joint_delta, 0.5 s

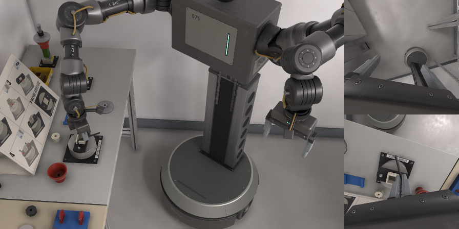R joints 98 25 -126 82 -57 15 -4, 584 -255 118, -3 5 -100, 47 88 3, 4. L joints -12 141 17 110 -66 45 134, 416 445 464, 0 0 -100, 0 -100 0, 110. Torso joints 819. Camera 1184 621 1413, -52 -39 -76, -60 80 0

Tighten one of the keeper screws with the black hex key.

R489500510488494497481496 L502503500497498504497500 T497
